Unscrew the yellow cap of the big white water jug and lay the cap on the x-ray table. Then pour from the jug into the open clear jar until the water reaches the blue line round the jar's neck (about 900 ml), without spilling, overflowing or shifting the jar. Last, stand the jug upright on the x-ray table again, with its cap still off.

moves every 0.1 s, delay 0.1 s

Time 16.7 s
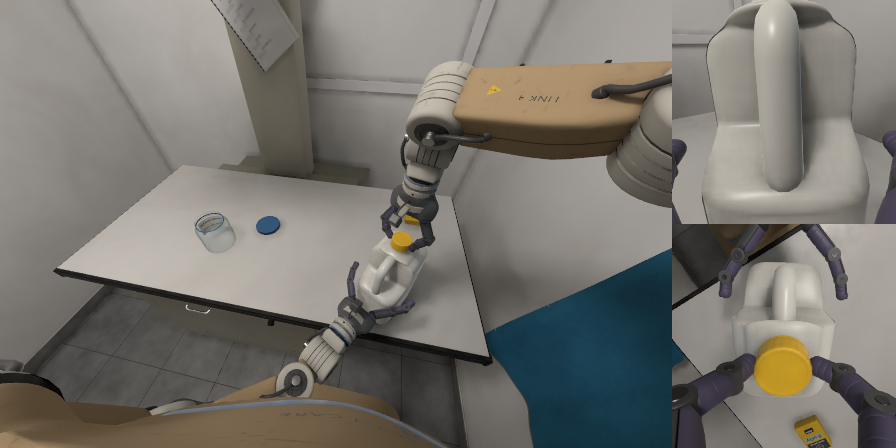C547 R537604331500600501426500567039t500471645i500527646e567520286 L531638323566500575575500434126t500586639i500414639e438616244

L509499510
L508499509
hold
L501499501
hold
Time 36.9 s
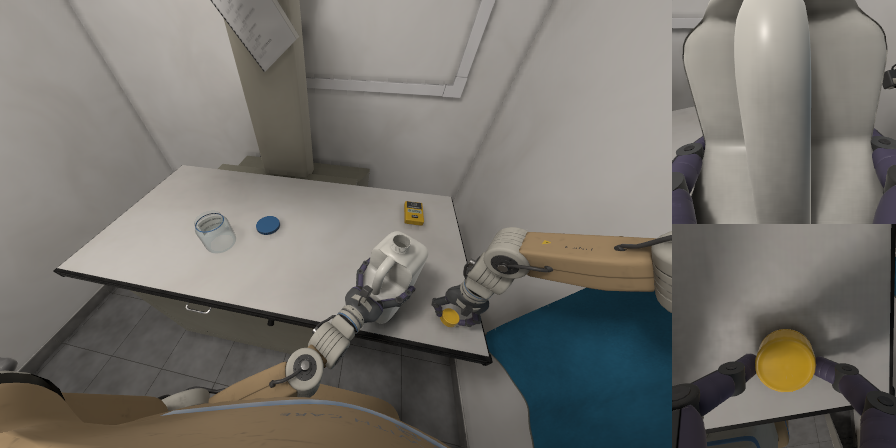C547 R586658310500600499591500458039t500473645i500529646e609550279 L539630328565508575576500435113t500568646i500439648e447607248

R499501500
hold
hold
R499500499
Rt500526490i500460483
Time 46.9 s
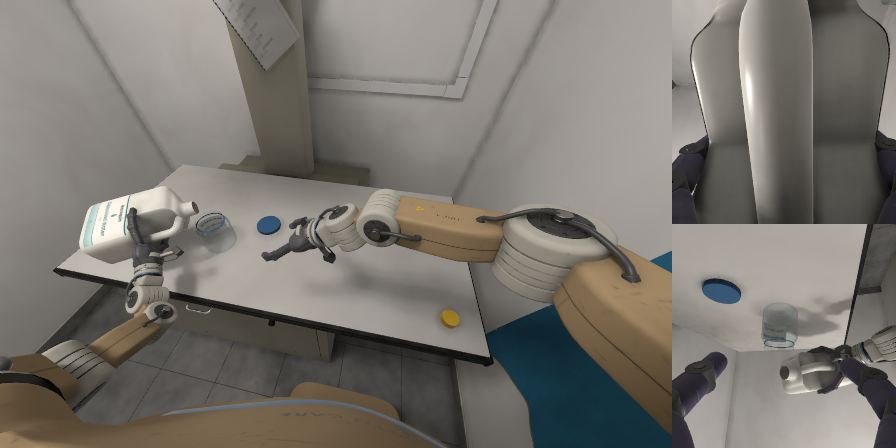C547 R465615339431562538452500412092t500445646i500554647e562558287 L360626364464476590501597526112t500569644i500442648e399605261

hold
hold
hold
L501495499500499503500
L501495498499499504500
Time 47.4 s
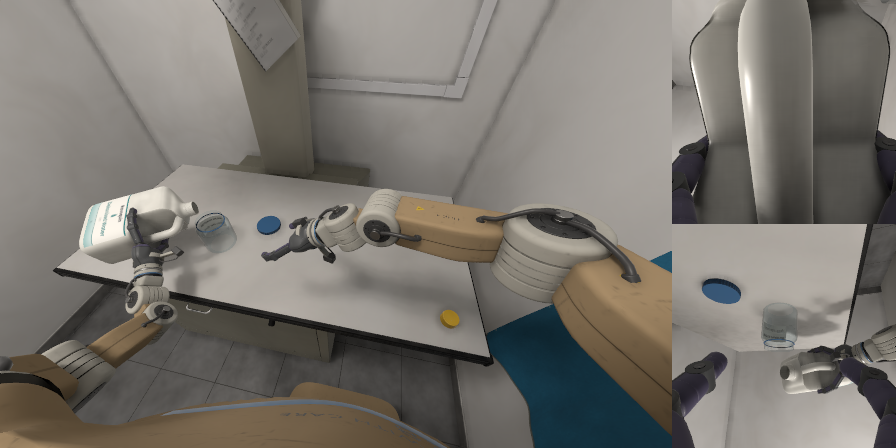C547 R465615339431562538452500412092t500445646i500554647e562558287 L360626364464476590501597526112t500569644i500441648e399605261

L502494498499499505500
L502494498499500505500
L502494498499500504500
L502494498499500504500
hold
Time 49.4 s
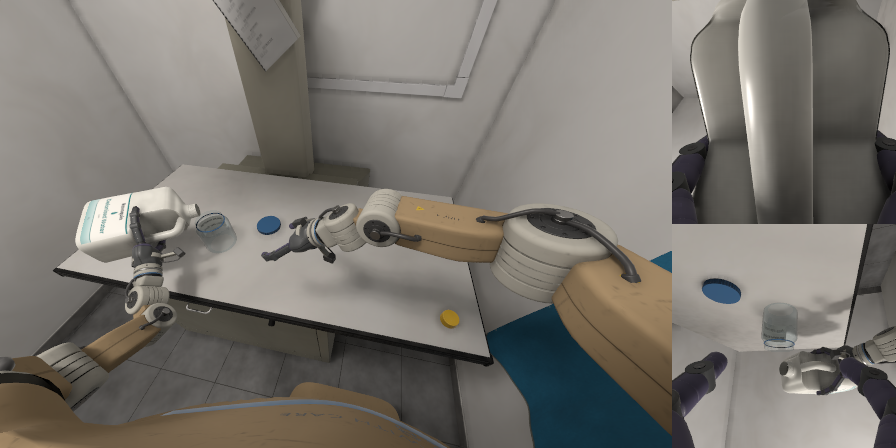C547 R465615339431562538452500412092t500445646i500554647e562558287 L361625363464476590490597522112t500569644i500442648e397605259

hold
hold
hold
hold
hold
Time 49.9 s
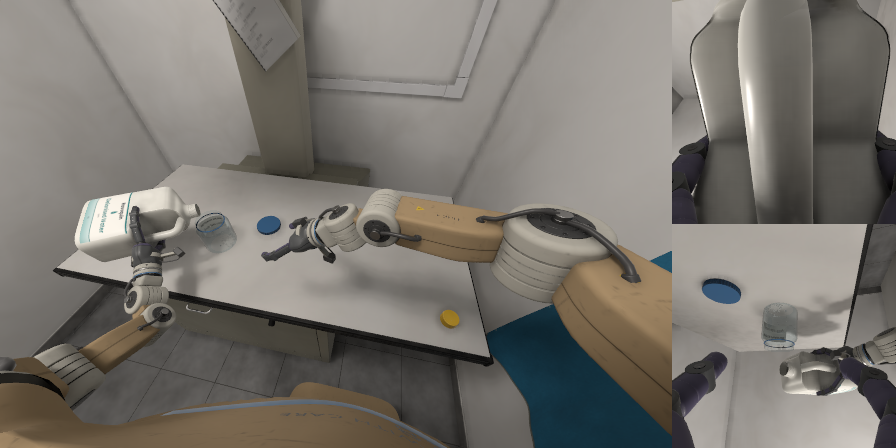C547 R465615339431562538452500412092t500445646i500554647e562558287 L361625363464476590489597521112t500569644i500442648e397604259

hold
L502494499500500502500
L502493498500499503500
L502492498499499504500
L502492498499499504500
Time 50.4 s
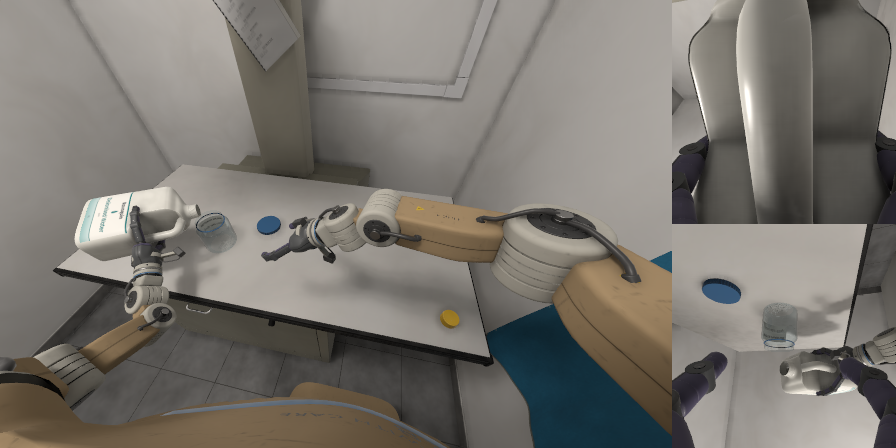C547 R465615339431562538452500412092t500445646i500554647e562558287 L361625363464476590488597521112t500569644i500442648e397604259

L502492498499499504500
L502493498499499504500
hold
hold
hold
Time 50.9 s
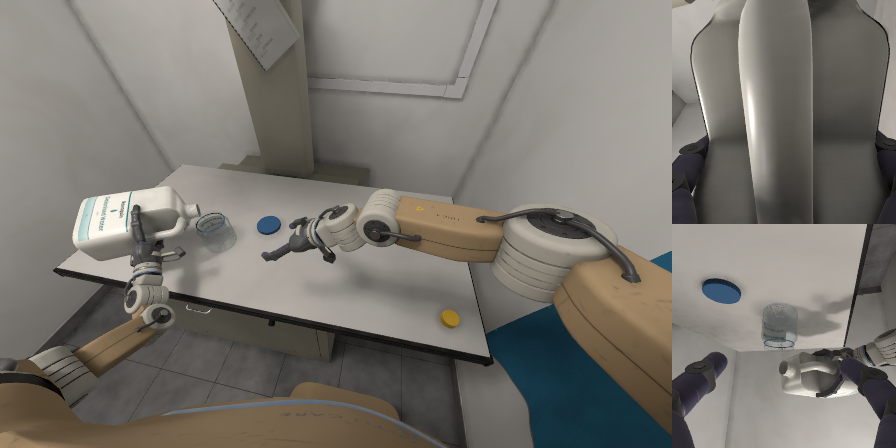C547 R465615339431562538452500412092t500445646i500554647e562558287 L362624363464476590484597519112t500569644i500442648e395604258

hold
hold
hold
hold
hold
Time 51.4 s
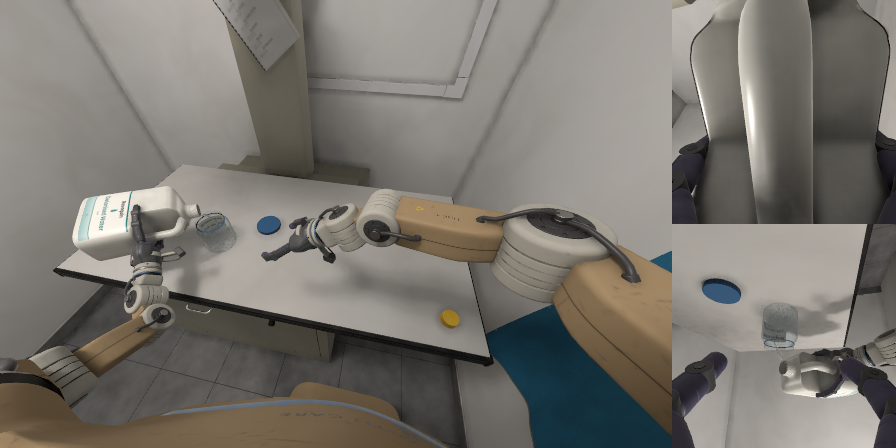C547 R465615339431562538452500412092t500445646i500554647e562558287 L362624363464476590484597519112t500570644i500442648e395604258

L502494499500500502500
L502493499500500503500
L502493498500500503500
L501494498500500503500
L501494498499499503500
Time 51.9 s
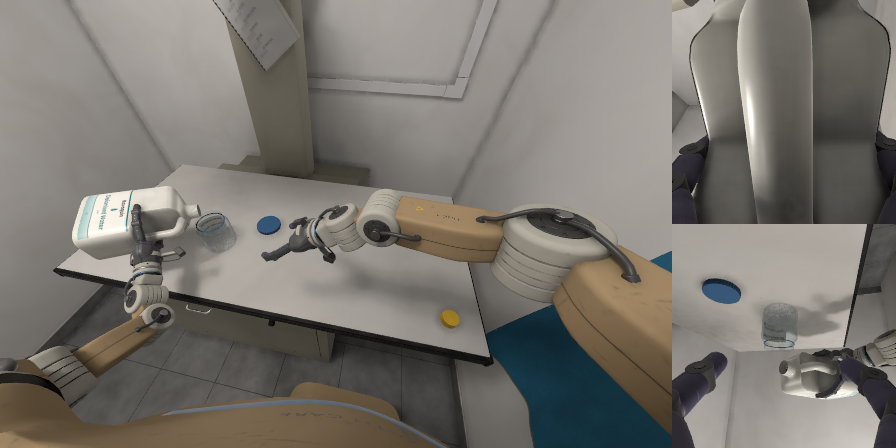C547 R465615339431562538452500412092t500445646i500554647e562558287 L362623363464476590482597519112t500569644i500442648e395604258

hold
hold
L502495499
hold
hold
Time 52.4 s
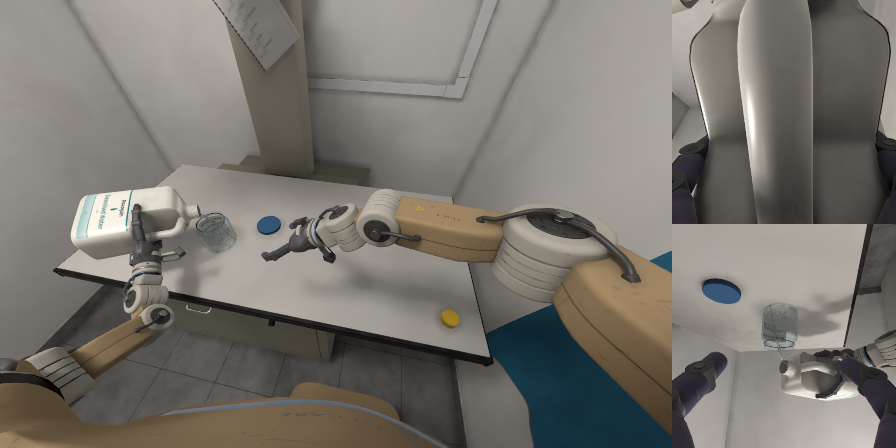C547 R465615339431562538452500412092t500445646i500554647e562558287 L362623362464476590480596517112t500569644i500442648e394603258

hold
hold
hold
hold
hold
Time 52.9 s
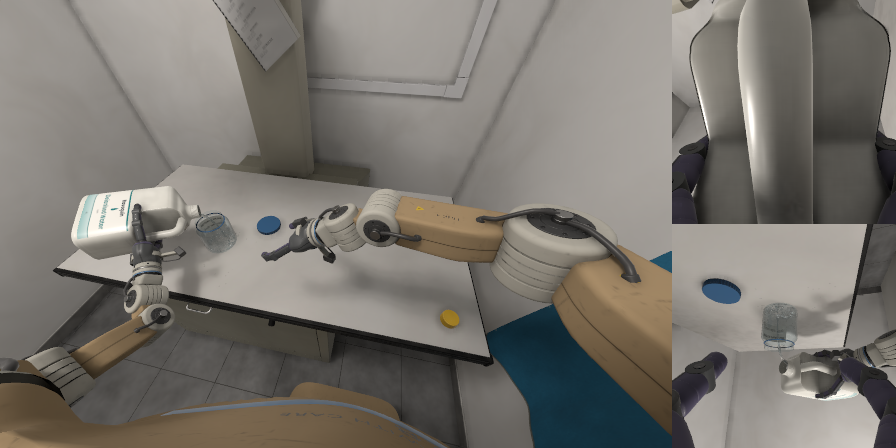C547 R465615339431562538452500412092t500445646i500554647e562558287 L362623363464476590480596517112t500569644i500442648e394603258

hold
L501494499500500502500
L502493498
L502493498500500503500
hold
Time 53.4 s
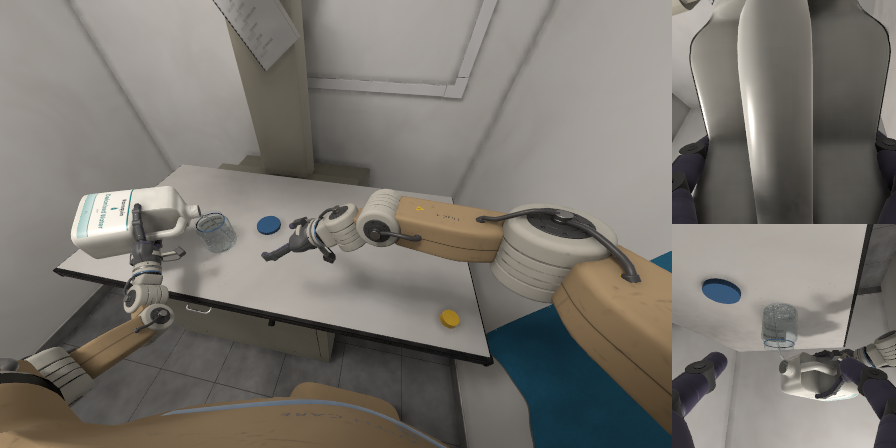C547 R465615339431562538452500412092t500445646i500554647e562558287 L362623363464476590479596517112t500569644i500442648e394603258

L502495499500499502500
hold
L501495499500500502500
hold
hold
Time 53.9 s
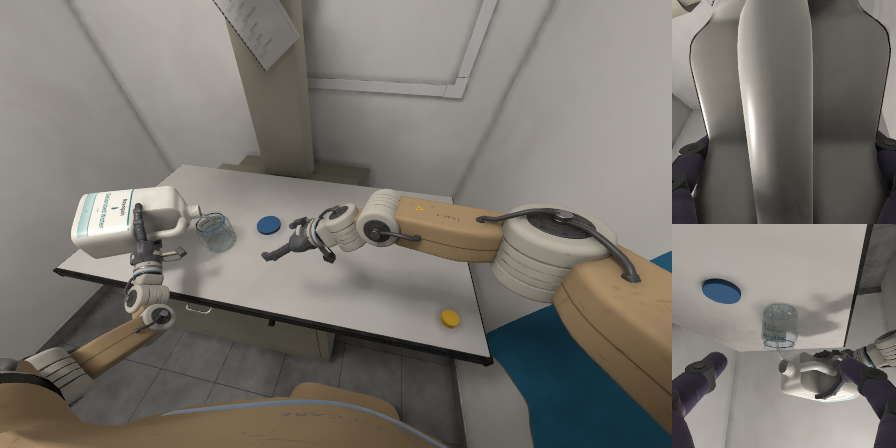C547 R465615339431562538452500412092t500445646i500554647e562558287 L363622362464476590477596517112t500569644i500441648e394603258

hold
L502495498500500500500
hold
L501495499
hold
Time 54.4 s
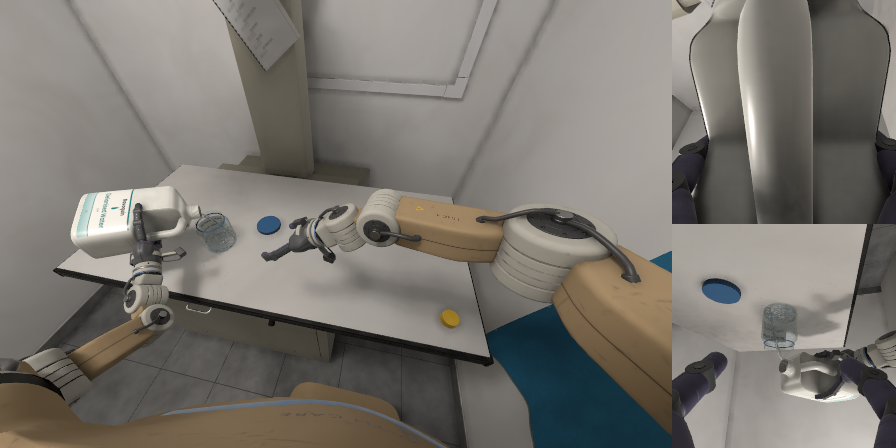C547 R465615339431562538452500412092t500445646i500554647e562558287 L363622362464476590477596516112t500569644i500441648e394603257

hold
L502495498500500502500
L502494498500499503500
hold
L502494499500500502500
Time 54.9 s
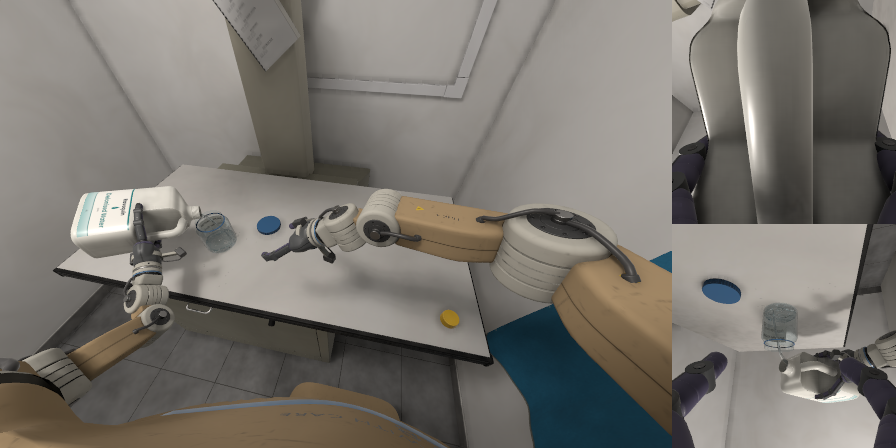C547 R465615339431562538452500412092t500445646i500554647e562558287 L363622362464476590476596516112t500569644i500441648e394603257

L502495499500500502500
hold
hold
L501495498500500501500
hold
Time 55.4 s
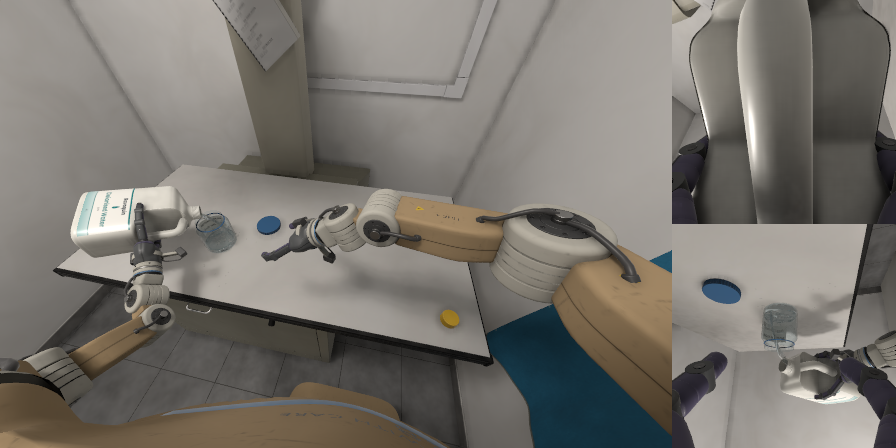C547 R465615339431562538452500412092t500445646i500554647e562558287 L363622362464476590474595515112t500569644i500441648e394603258

hold
L501495499
hold
hold
hold
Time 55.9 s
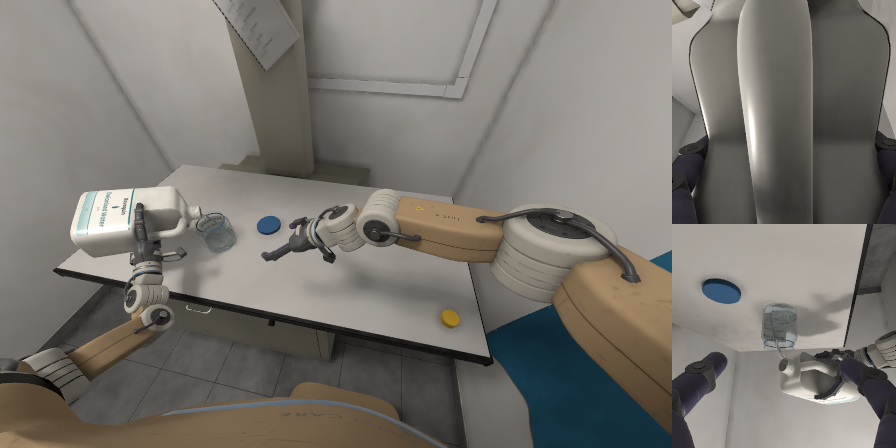C547 R465615339431562538452500412092t500445646i500554647e562558287 L363622362464476590473595515112t500569644i500441648e394603257

hold
hold
hold
hold
hold
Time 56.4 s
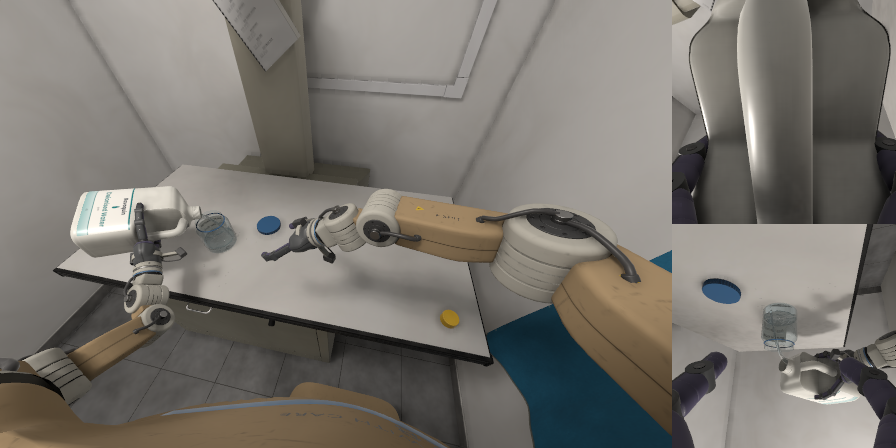C547 R465615339431562538452500412092t500445646i500554647e562558287 L363622362464476590474595515112t500569644i500441648e394603257

hold
hold
hold
Lt500456502i500560487
hold
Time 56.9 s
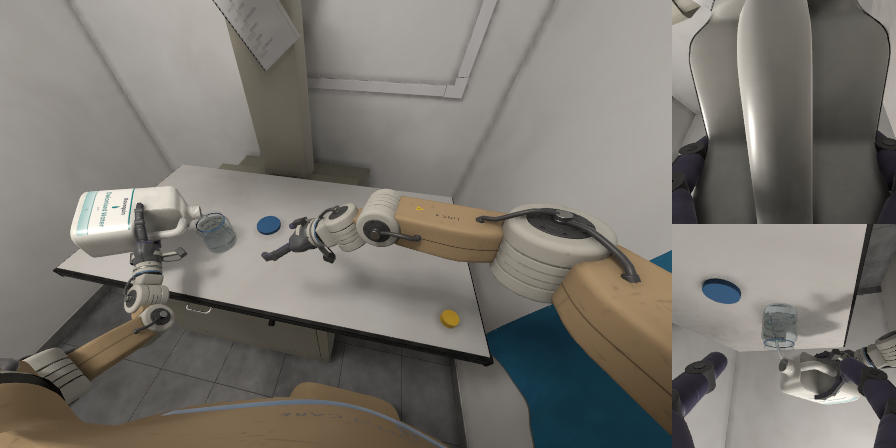C547 R465615339431562538452500412092t500445646i500554647e562558287 L363622362464476590473595515112t500569645i500441648e394603257

hold
hold
hold
hold
L501495499500500501500
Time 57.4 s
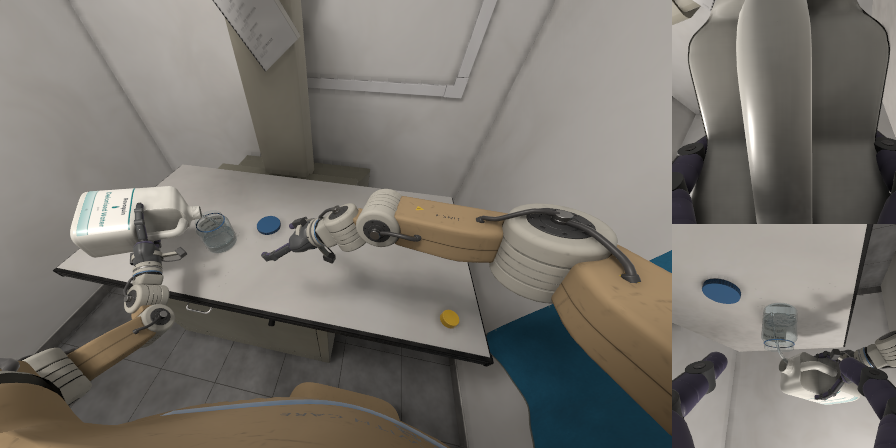C547 R465615339431562538452500412092t500445646i500554647e562558287 L363622362464476590473595515112t500569645i500441648e394603257

hold
L502494498500499502500
L502494498500499502500
hold
L501496499500500501500
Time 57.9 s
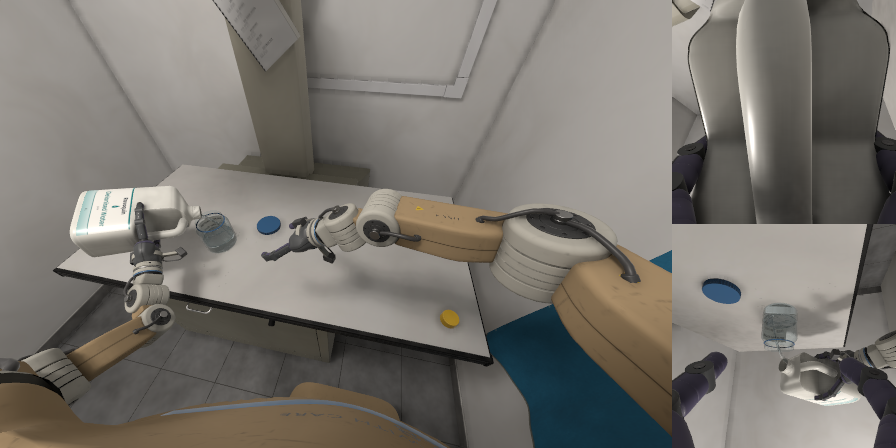C547 R465615339431562538452500412092t500445646i500554647e562558287 L364621362464476590472595514112t500569645i500441648e393603257

L501496499
hold
hold
hold
hold
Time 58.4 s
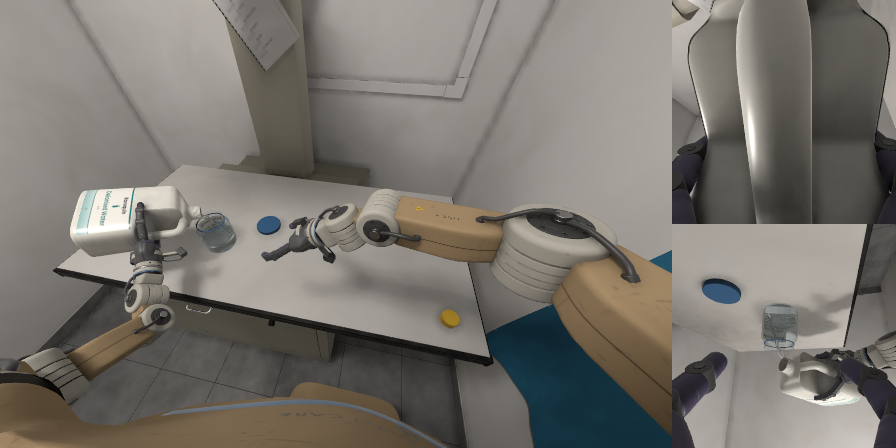C547 R465615339431562538452500412092t500445646i500554647e562558287 L364622362464476590471595514112t500569645i500441648e393603257

hold
L501495498
L502494498500500501500
hold
L502495499500500502500
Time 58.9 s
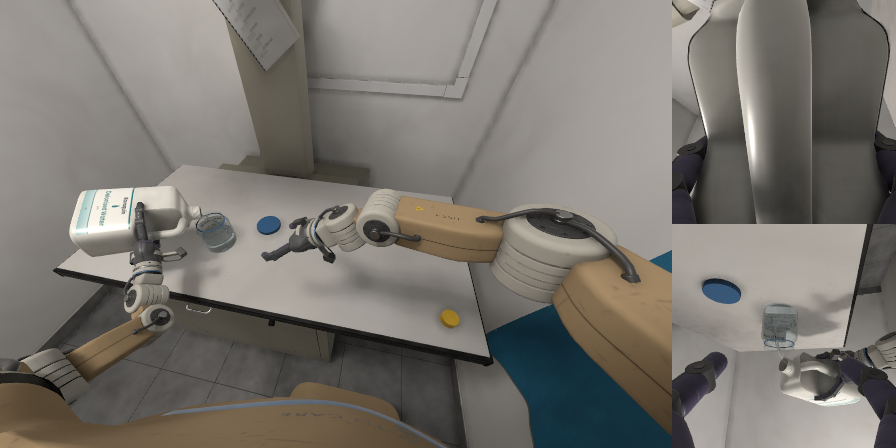C547 R465615339431562538452500412092t500445646i500554647e562558287 L364621362464476590471595514112t500569645i500441648e393603257

L501495499
hold
L501495499500500501500
hold
hold
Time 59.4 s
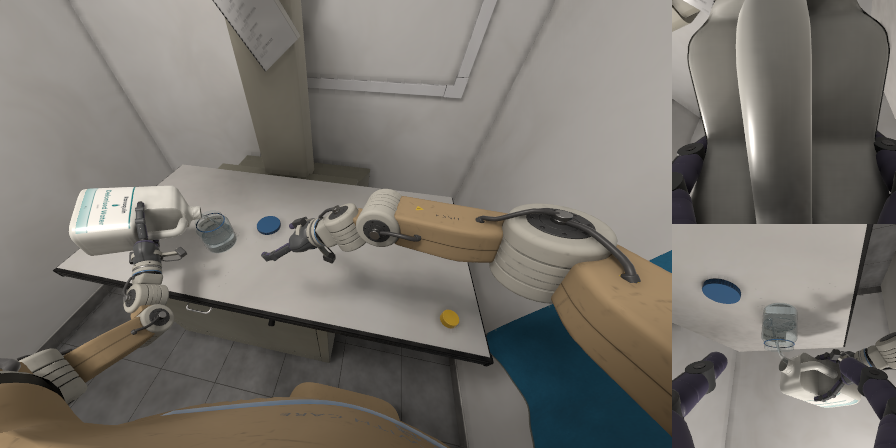C547 R465615339431562538452500412092t500445646i500554647e562558287 L364621362464476590469594513112t500569645i500441648e393603257

hold
hold
hold
hold
hold
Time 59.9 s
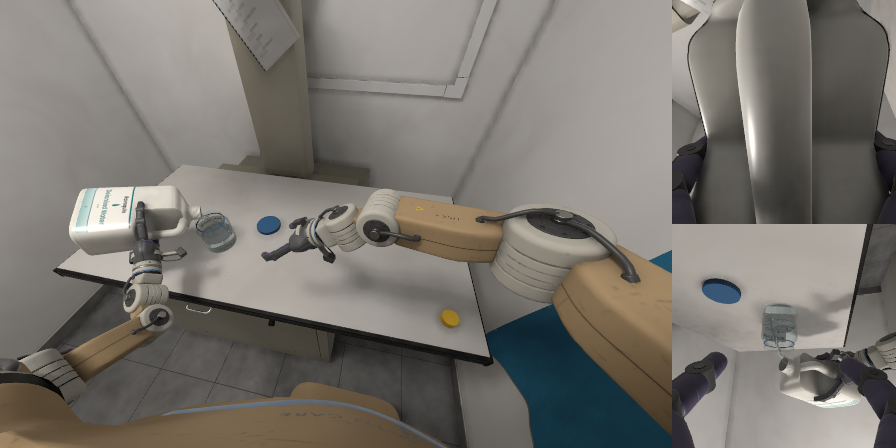C547 R465615339431562538452500412092t500445646i500554647e562558287 L364621362464476590469594513112t500569645i500441648e392602257

hold
L502495499
hold
L501495498500499501500
hold
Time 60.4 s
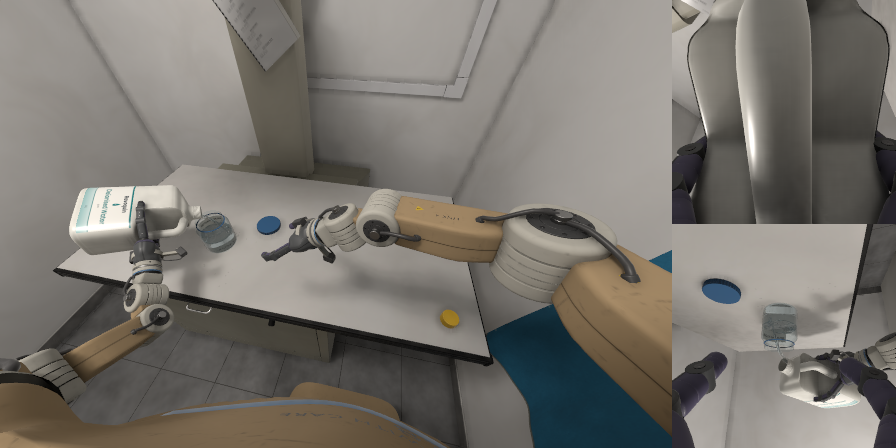C547 R465615339431562538452500412092t500445646i500554647e562558287 L364620362464476590469594513112t500568645i500441648e392602257

hold
L502495499
hold
hold
hold
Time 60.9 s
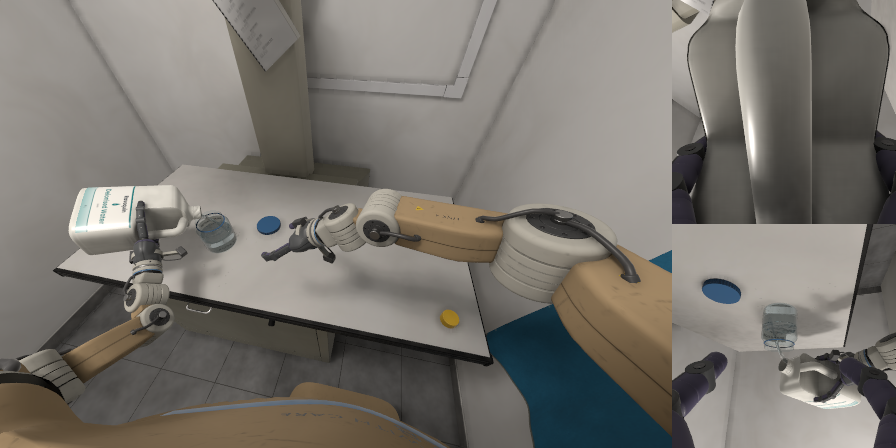C547 R465615339431562538452500412092t500445646i500554647e562558287 L364620362464476590468594512111t500568645i500441648e392602257

hold
hold
hold
L501496499500500501500
hold
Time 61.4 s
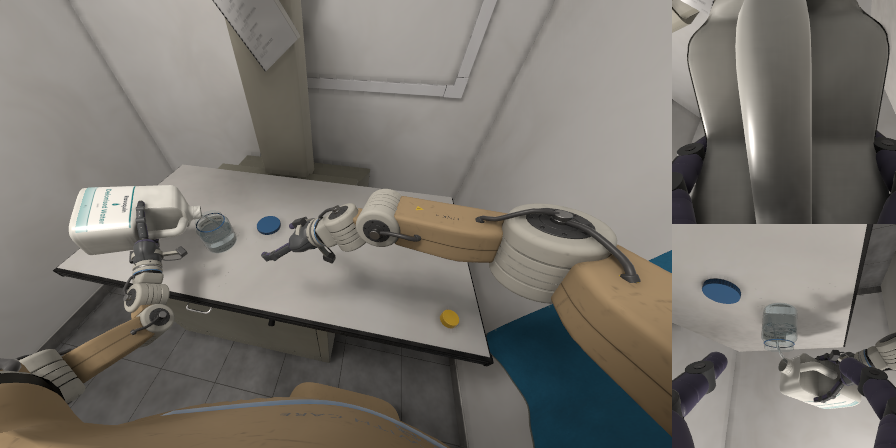C547 R465615339431562538452500412092t500445646i500554647e562558287 L364620362464476590468594513111t500568645i500441648e392602257

L502495498500500501500
L502495498500500501500
L502495499500500501500
L501495499500500501500
hold
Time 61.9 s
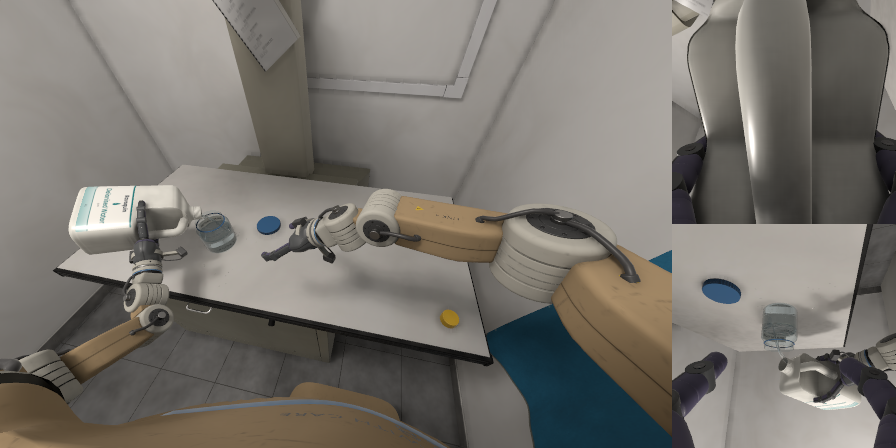C547 R465615339431562538452500412092t500445646i500554647e562558287 L364620362464476590466593512111t500568645i500441648e392602257

hold
hold
hold
hold
L501497499
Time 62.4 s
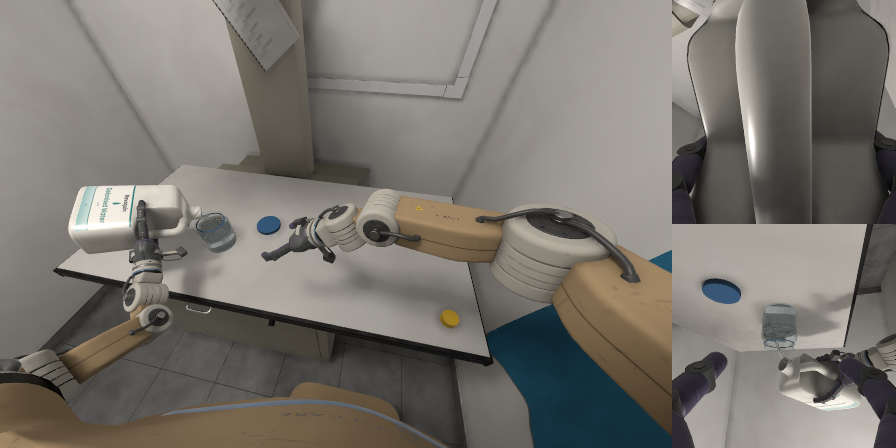C547 R465615339431562538452500412092t500445646i500554647e562558287 L364620362464476590466593512111t500568645i500440648e391602257

hold
Lt500456502i500562487
hold
hold
hold
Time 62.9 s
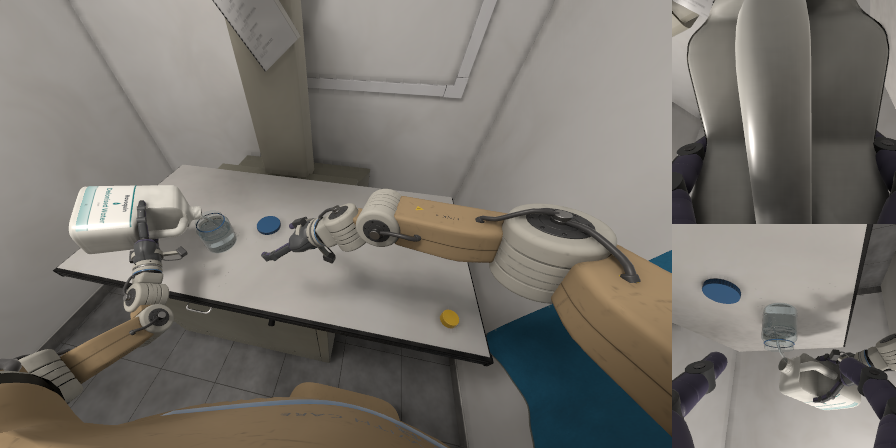C547 R465615339431562538452500412092t500445646i500554647e562558287 L364620362464476590466593512111t500568645i500440648e392602257

hold
hold
hold
L501495498500499501500
L502494498
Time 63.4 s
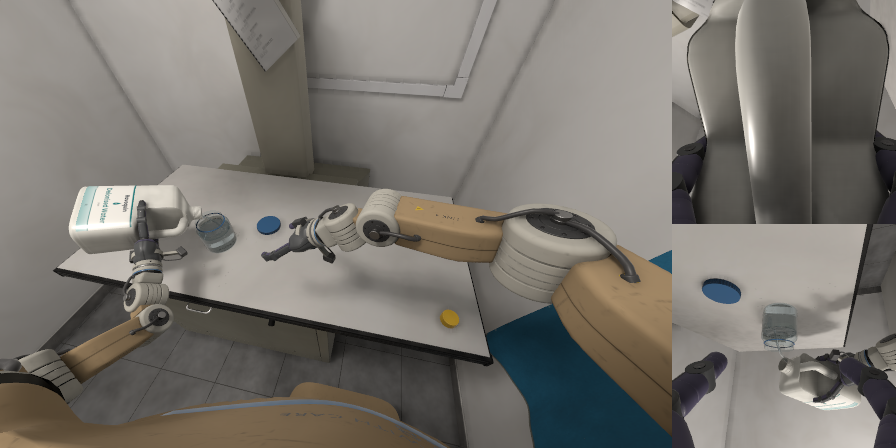C547 R465615339431562538452500412092t500445646i500554647e562558287 L364620362464476590466593512111t500568645i500440648e392602257

L502494499500499502500
L502495499500500502500e498498505
L502495499500500502500e498497505
hold
hold
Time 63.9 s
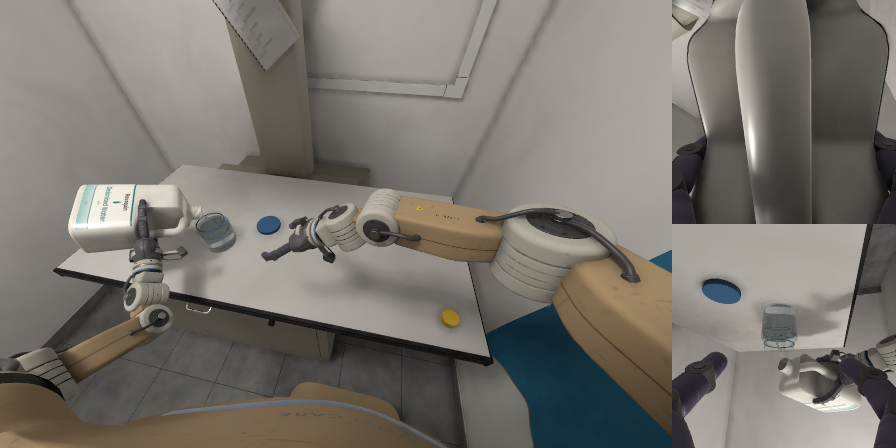C547 R465615339431562538452500412092t500445646i500554647e562558288 L365619362464476590463592510111t500568645i500440648e390601257

R501499498 L501496498500500500500
hold
hold
hold
hold
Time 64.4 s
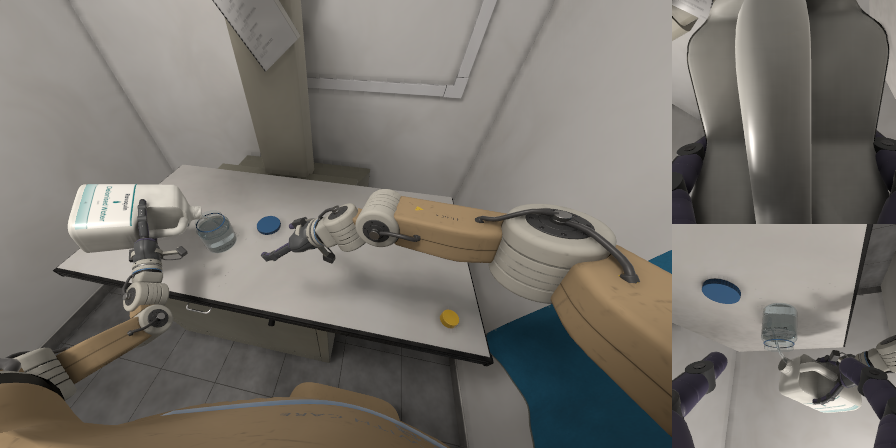C547 R464615339431562538452500412092t500445646i500554647e562558287 L365619362464476590463592510111t500568645i500440648e390601257

hold
hold
hold
hold
hold
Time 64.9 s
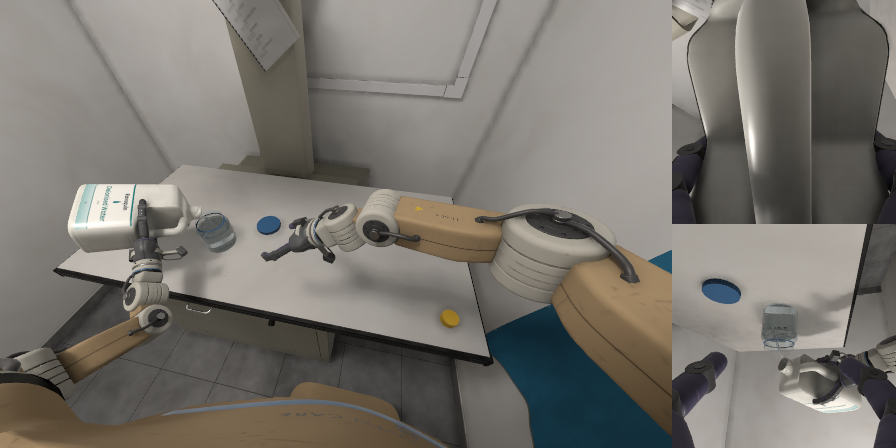C547 R464615339431562538452500412092t500445646i500554647e562558287 L365619362464476590463592510111t500568645i500440648e390601257

hold
L502496499500500501500
L502495499
L502495499500499501500
hold
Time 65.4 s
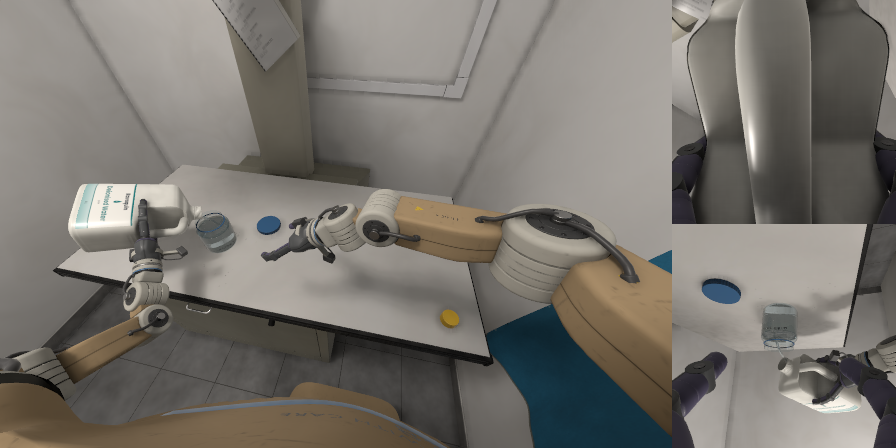C547 R464615339431562538452500412092t500445646i500554647e562558287 L365619362464476590462592510111t500568645i500440648e390601257

L501496498500500501500
hold
hold
L501497499
hold
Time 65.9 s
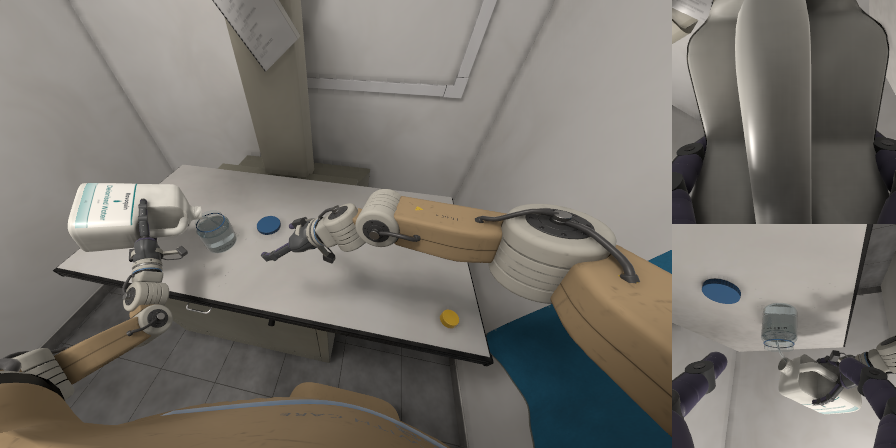C547 R464615339431562538452500412092t500445646i500554647e562558287 L365618362464476590461592509111t500568645i500440648e390601257

hold
hold
L501495499
L502495499500499502500
L502494498
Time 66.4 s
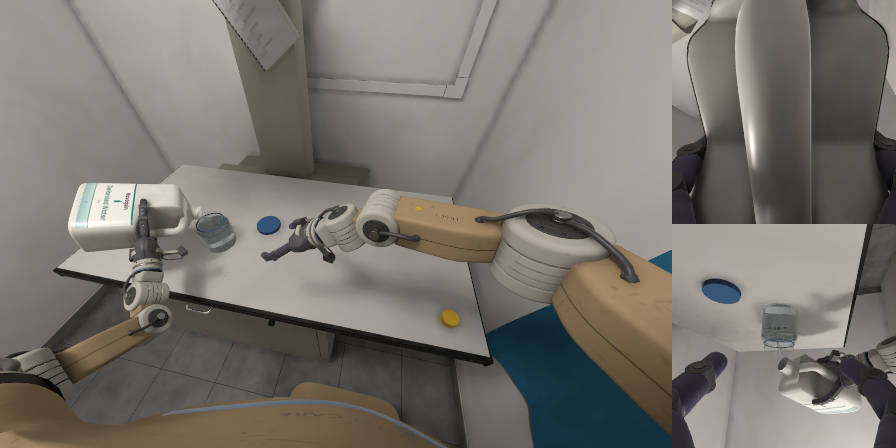C547 R464615339431562538452500412092t500445646i500554647e562558287 L365618362464476590461592509111t500568645i500440648e390601257

L503494498499499502500
L502494499499500502500
L503495499500500502500
hold
hold
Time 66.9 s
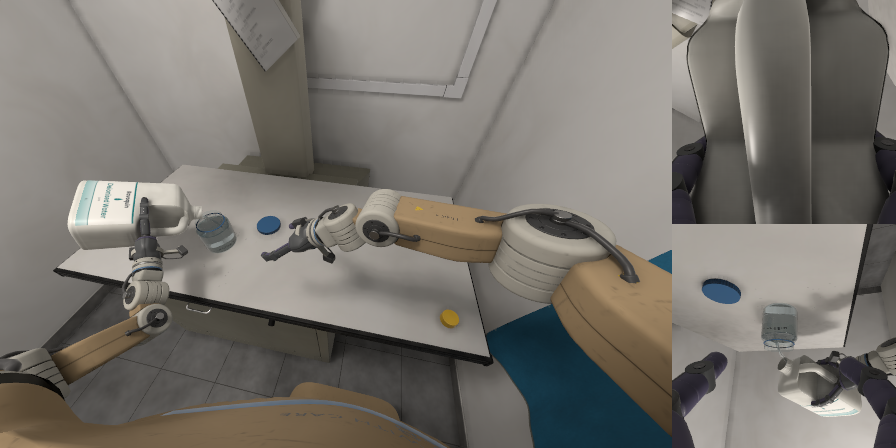C547 R464615339431562538452500412092t500445646i500554647e562558288 L366617362464476590458590507111t500568645i500440648e389600257

hold
hold
hold
hold
hold
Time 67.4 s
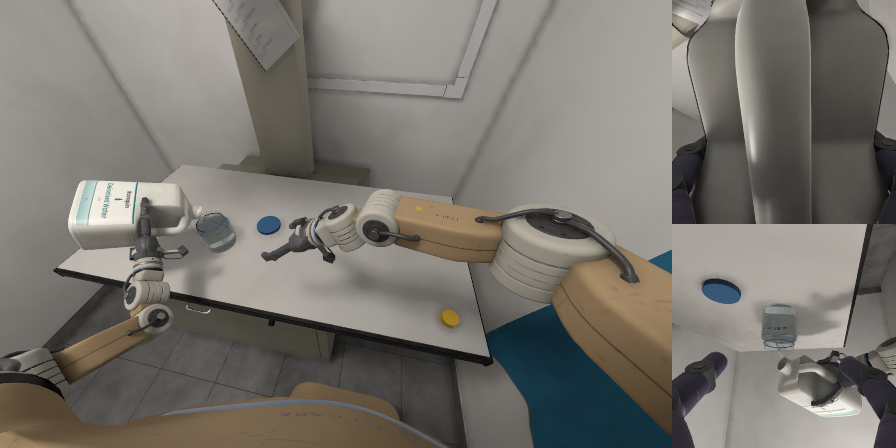C547 R464615339431562538452500412092t500445646i500554647e562558287 L366617362464476590458590507111t500568645i500440648e389600257

L501496499500500501500
L502495499499500502500
hold
L502495498500499502500
L502495498
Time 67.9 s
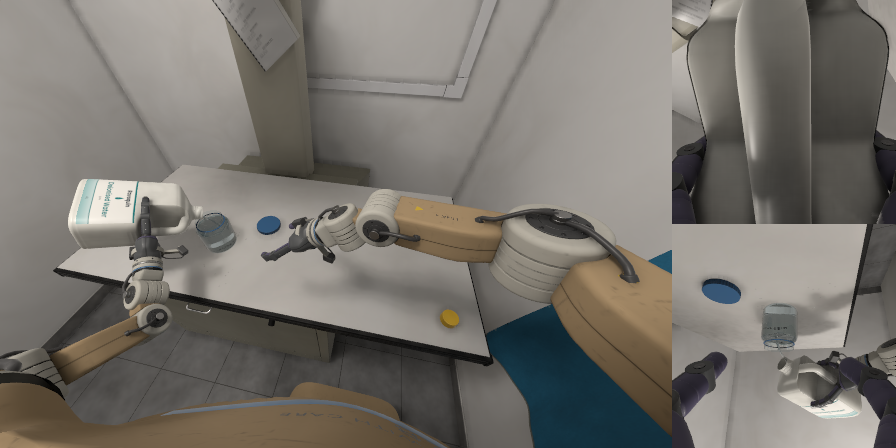C547 R464615339431562538452500412092t500445646i500554647e562558287 L366617362464476590456590506111t500568645i500440648e388600257

L502495499
L502496499500500501500
hold
hold
hold
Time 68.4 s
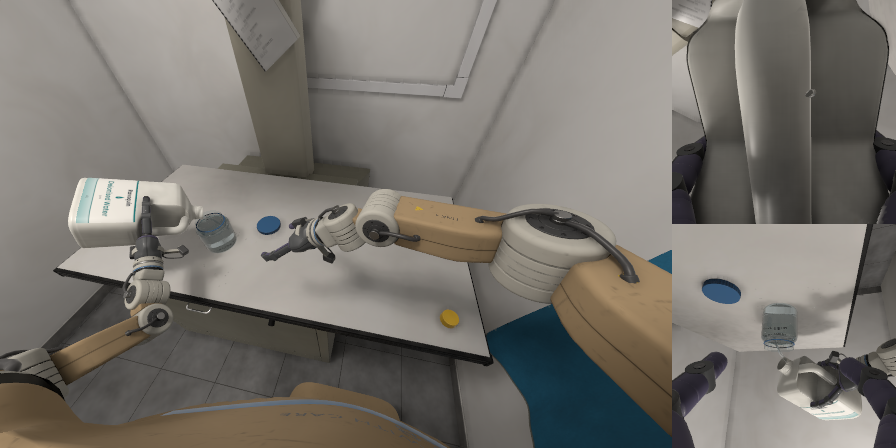C547 R464615339431562538452500412092t500445646i500554647e562558287 L367616362464476590454589506111t500568645i500440648e389600257

hold
hold
hold
hold
hold
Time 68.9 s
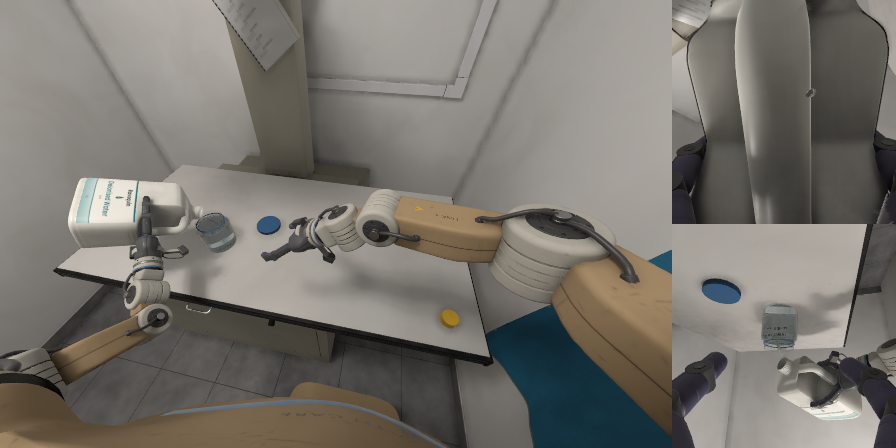C547 R464615339431562538452500412092t500445646i500554647e562558287 L367616362464476590454589506111t500568645i500440648e389600257

hold
hold
hold
hold
hold
